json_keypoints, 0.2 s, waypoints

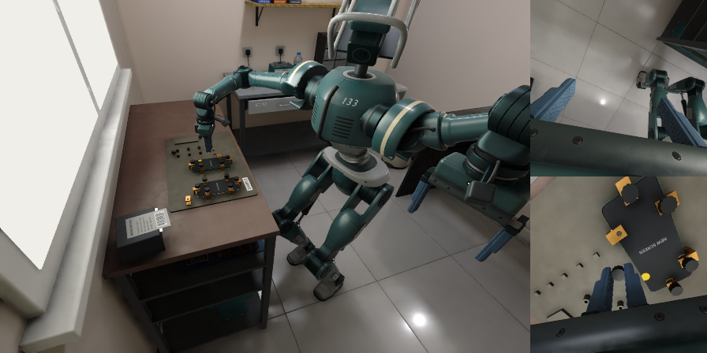R 421 -363 62, 0 0 -100, 55 83 0, 16. L 304 464 318, 0 0 -100, 0 -100 0, 110. Base. Camera 736 529 649, -44 -64 -62, -84 54 4
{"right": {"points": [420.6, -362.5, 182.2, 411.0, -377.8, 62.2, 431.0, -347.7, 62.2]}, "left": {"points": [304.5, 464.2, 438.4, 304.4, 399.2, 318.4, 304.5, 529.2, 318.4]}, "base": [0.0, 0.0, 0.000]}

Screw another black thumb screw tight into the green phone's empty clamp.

{"right": {"points": [407.7, -346.8, 181.2, 405.5, -361.3, 61.3, 408.9, -333.1, 61.1]}, "left": {"points": [304.5, 464.2, 438.4, 304.5, 399.3, 318.4, 304.5, 529.3, 318.4]}, "base": [-0.1, -0.1, 0.000]}
